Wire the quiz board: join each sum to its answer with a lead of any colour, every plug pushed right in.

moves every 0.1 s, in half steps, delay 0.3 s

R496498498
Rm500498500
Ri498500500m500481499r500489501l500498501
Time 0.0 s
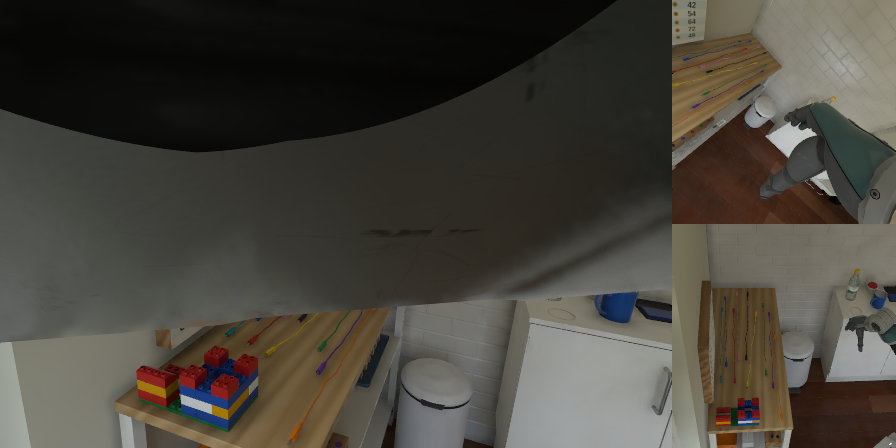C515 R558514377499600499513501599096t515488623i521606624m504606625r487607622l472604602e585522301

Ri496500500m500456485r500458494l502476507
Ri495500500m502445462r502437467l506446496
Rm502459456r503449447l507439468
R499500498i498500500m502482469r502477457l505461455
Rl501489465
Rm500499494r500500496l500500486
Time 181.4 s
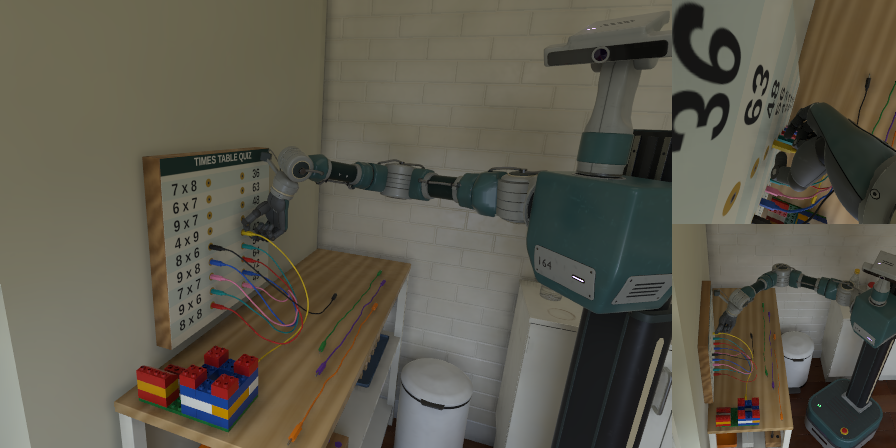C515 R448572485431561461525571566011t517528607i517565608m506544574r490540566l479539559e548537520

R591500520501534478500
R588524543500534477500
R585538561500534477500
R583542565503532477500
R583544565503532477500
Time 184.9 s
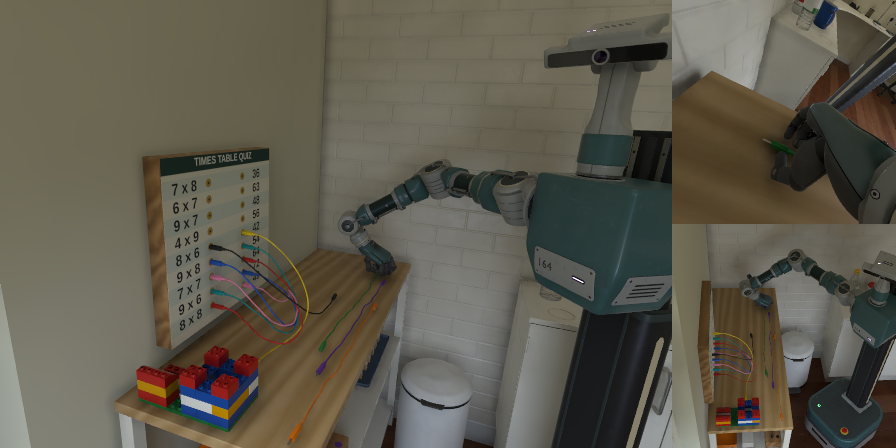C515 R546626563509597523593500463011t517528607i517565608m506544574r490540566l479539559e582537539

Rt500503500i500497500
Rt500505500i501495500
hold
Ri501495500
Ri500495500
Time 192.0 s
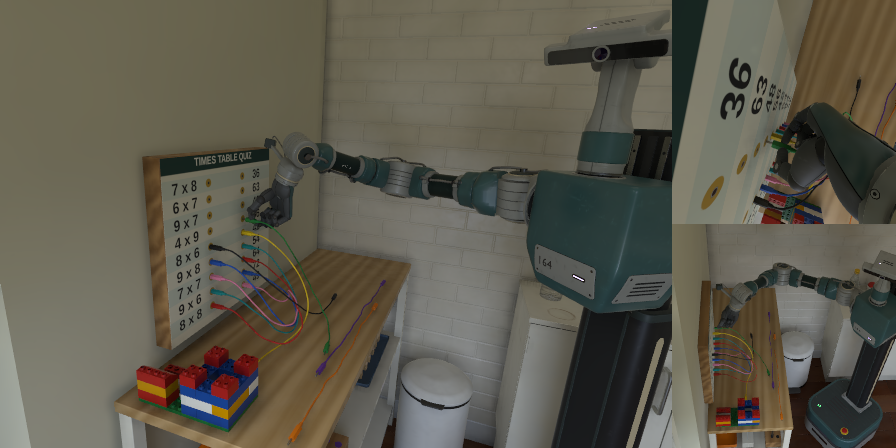C515 R451563484431561461525571566001t517534607i519556608m506545565r490542558l478541553e548536521

Ri501494497m500500498l500501499
Rt502511495i502490494m500500499
R500498500t503518489i503484488l501500500
R497496499t504525483i505477482
R495496499t504525482m500500499r500500499
R493496500t505526482l500501499
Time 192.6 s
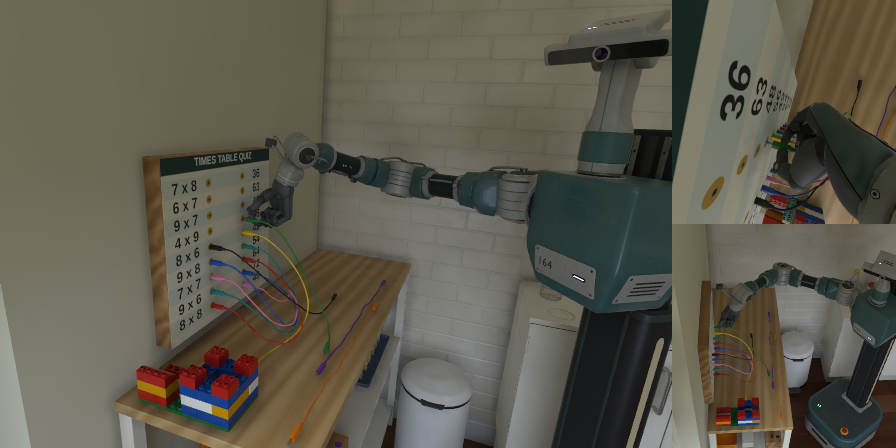C515 R450563484431561461524570567001t518534607i520556608m506545564r490543557l478541552e548536521

R492498502t505526481
R490498503m500501499
R489498504
R486498504
R488498503
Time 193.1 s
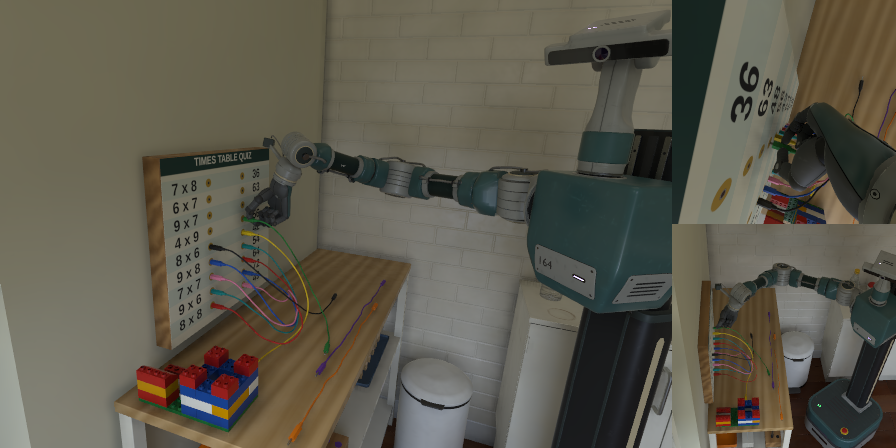C515 R449563484431561461524570567000t517534608i519555608m506545564r490542557l479542551e548536520

R490498503
hold
hold
R497498499
R503498498
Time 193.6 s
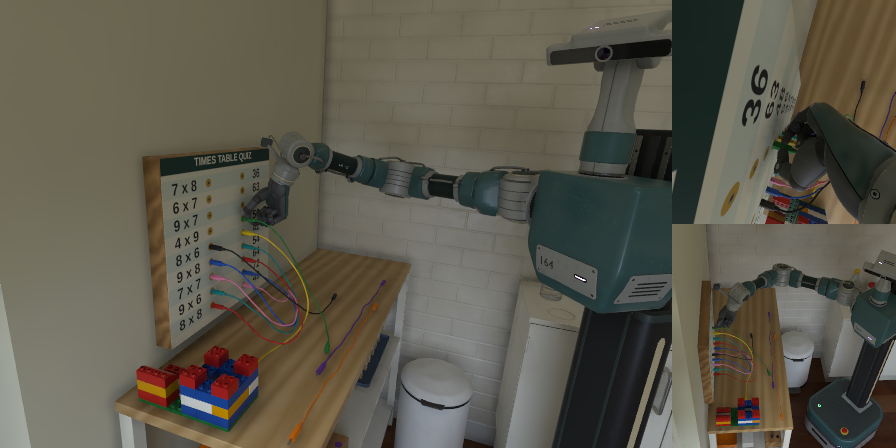C515 R448563485431561461524570567001t516535607i519555608m506545563r490542557l478542551e547536519

R505498497
R505498497t505521486i504482488
R505498497t501508496i501493497
Rt500499500i500501500
Rt500498500
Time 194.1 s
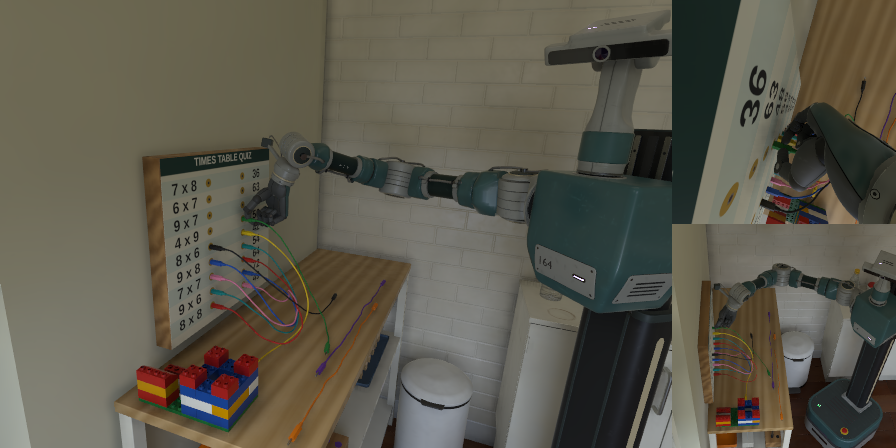C515 R448563485430560461524571567001t516534608i519555608m506545563r490542557l478542551e547536520

Rt500498500i500502500
Rt500497500i500503500
Rt500495500i499507500m500499502r500499501l500499501
Ri499508500m500499505r500499504l500500503
Rt501498499m500500506l500498505
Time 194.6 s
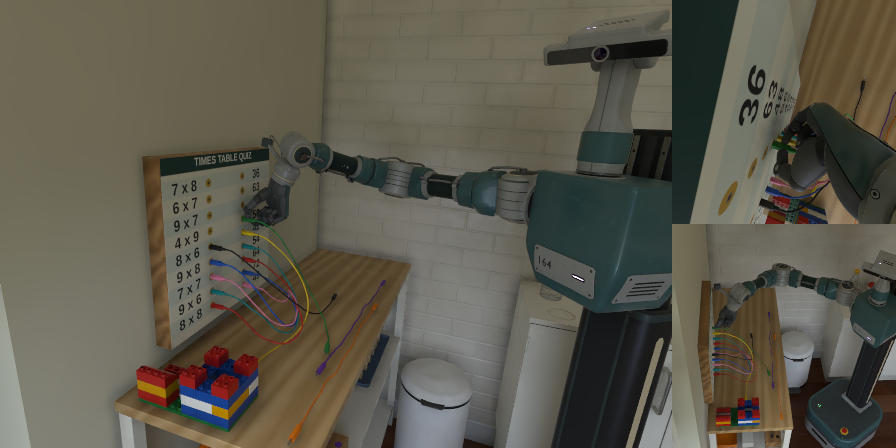C515 R448563485431561461524570567003t516533608i519556608m506545563r490542557l478542551e547536520

Rm500500506l500499503
Rm500500505r500498504l501497504
Rm500499504l501499503
Rm500499503r500498503l501499503
Rr500500502
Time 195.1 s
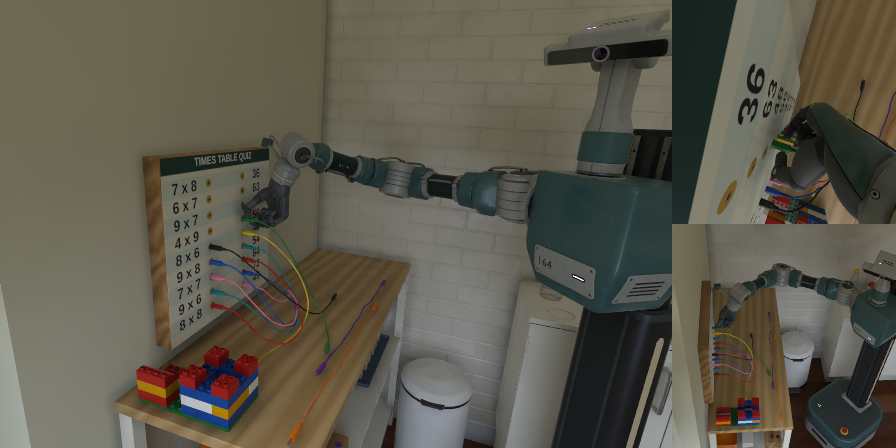C515 R448563485431561461524570567011t517528607i518565608m506545569r490541561l478540556e547536520

Rl500500501
R504496500r500501501
R512488505r500501501
R525478511499502498500
R552476506498512489500
R578482498500524481500
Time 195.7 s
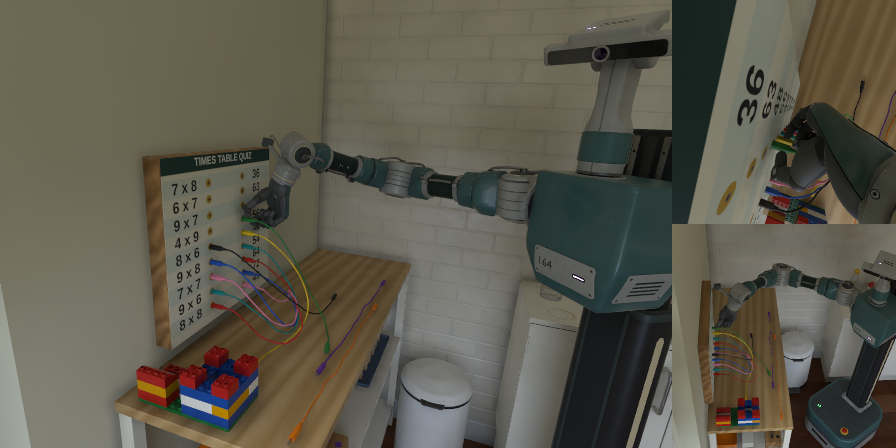C515 R449563485431561461524570567011t517529607i518565608m506543574r490540565l479539559e547536520

R583512502501534474500
R574546512500538469500
R566568521500540465500e506506506
R564576522500542465500
R563576523499542468500
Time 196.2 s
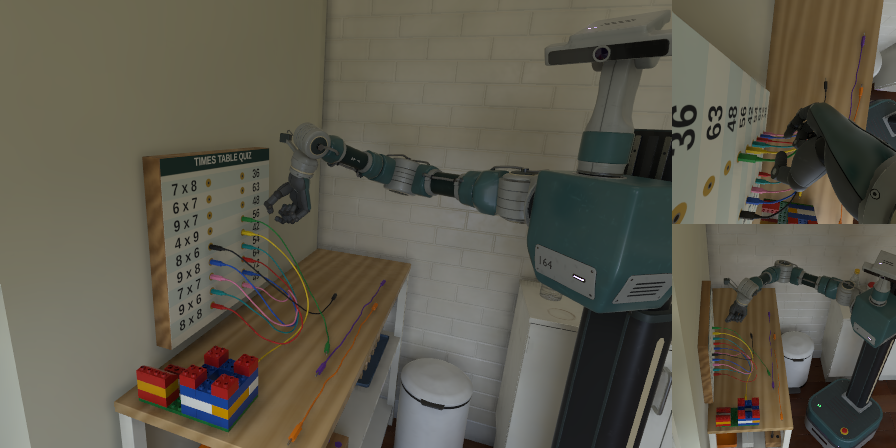C515 R465562488434570474547566559011t517529607i518565608m506543574r490540566l479539559e551535523

R563578523499540468500
R562578526501540467500
R562578526501542467500
R561576524499542468500
R561576524499540468500
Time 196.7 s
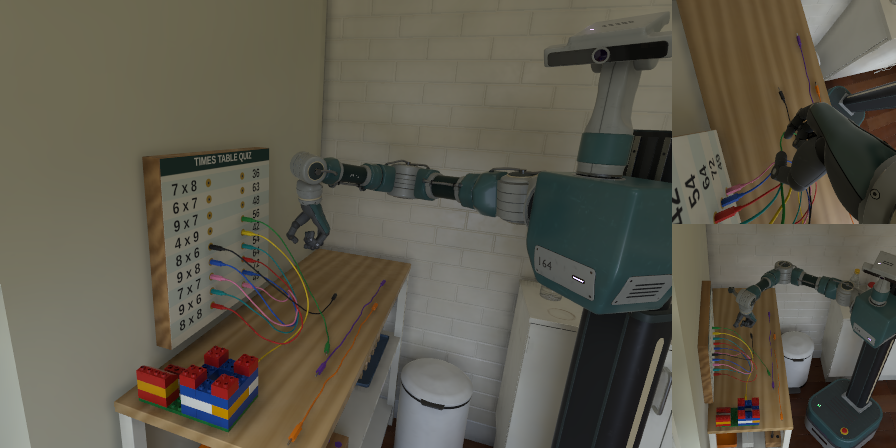C515 R480581494450586494579548537011t517529607i518565608m506543574r490540566l479539559e553538525

R559576525499540468500
R556578525499540468500
R545576520499536470500
R529572513499530475500
R515556505501522483500
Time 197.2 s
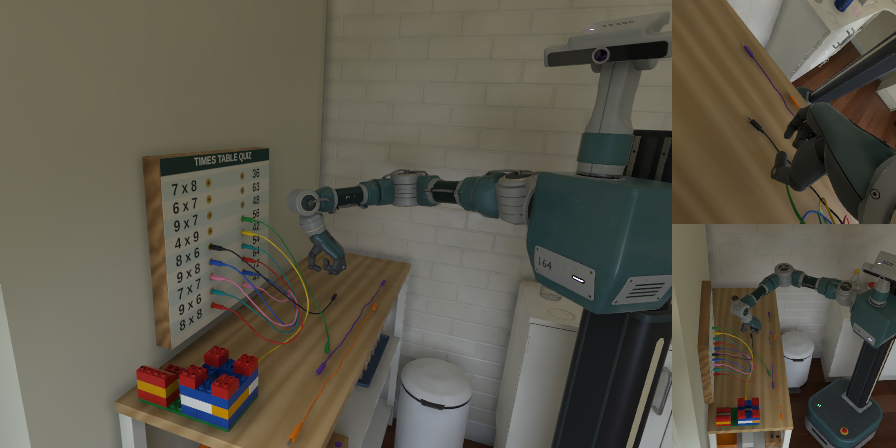C515 R499605503483598509598518499011t517529607i518565608m506543574r490540566l479539559e555543526

R504540500501514490500
R501520497500506496500
hold
hold
hold
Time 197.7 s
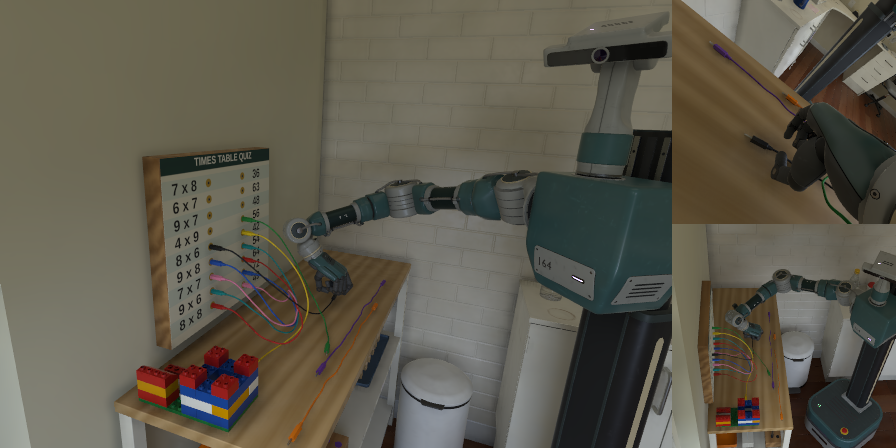C515 R505621505502599511597500477011t517529607i518565608m506543574r490540566l479539559e553550522

R508508521513500499500
R512518539525500495500
R510522533520500495500
R505520513511498498500
R504518502
R503516498
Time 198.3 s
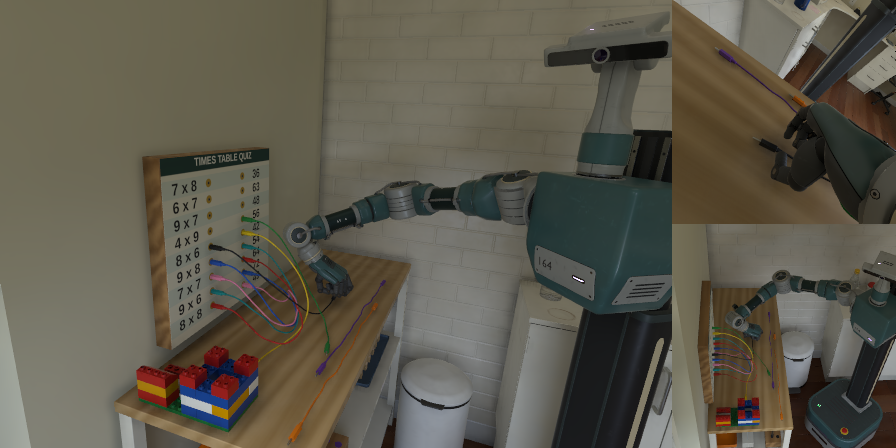C515 R506622509504599517597500477011t517529607i518565608m506543574r490540566l479539559e552551522

R502510499
hold
hold
Rt500503500i500497500
Rt500505500i500495500
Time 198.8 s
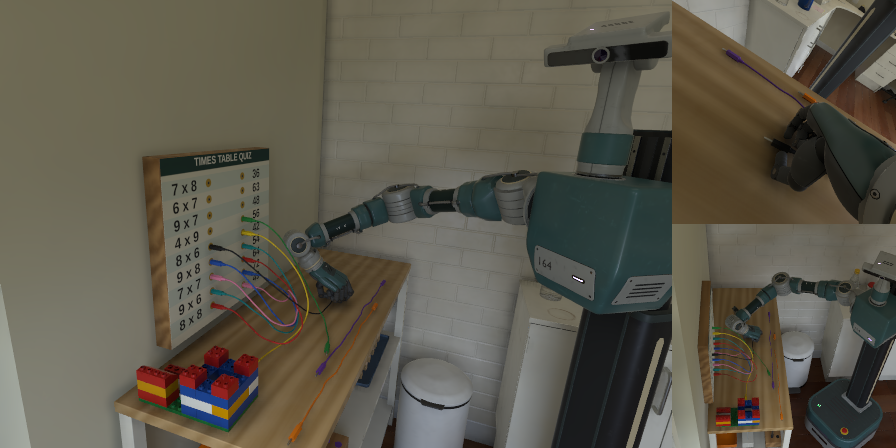C515 R506628512505597524598500478011t517529606i518565608m506543574r490540566l479539559e551553520

hold
Ri501495500
Ri501495500
Rt500502500i501495500
Rt500502500i499500500
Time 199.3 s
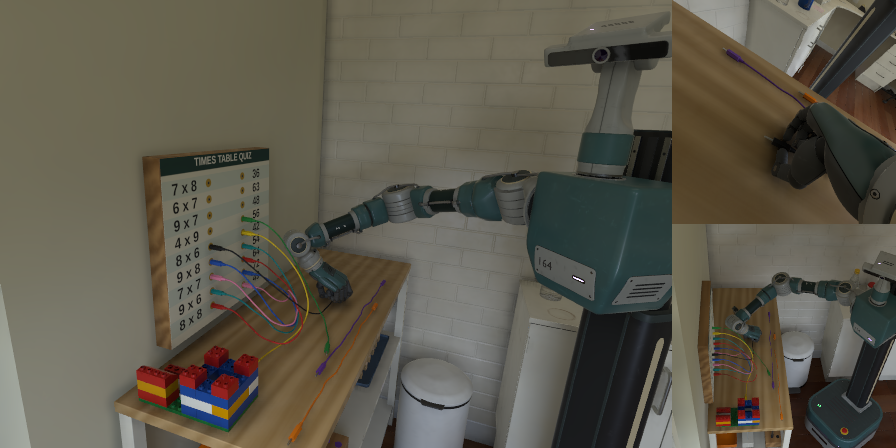C515 R506628512505597524598500478004t518533606i518561608m506543574r490540566l479539559e551553520

Rt501507496i501493496m500500499r500500499l500500499
Rt502515491i503485490m500500497r500500497l500500498
Rt502516490i504483489l501500497
Rt501514492i503485491m500500497r500500497
Rt501513494i503487493m500500497r500500497l501501497
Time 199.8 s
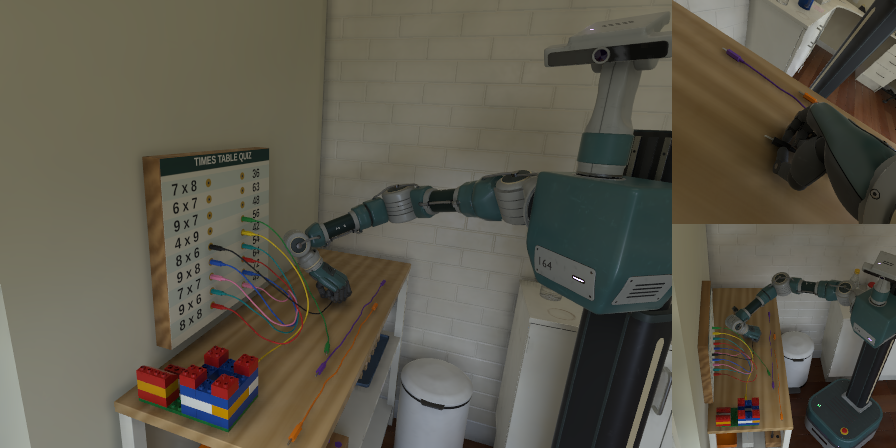C515 R506628512505597524598500478000t518535605i519557607m507543573r490540565l479539559e551553520

Rt501513493i503486492m500500497
Rt501514493m500500497r500500497
Rt501514492i503485491m500500497r499501498l500501498
Rt501515491m500501498
R503498498m500501498r500501499
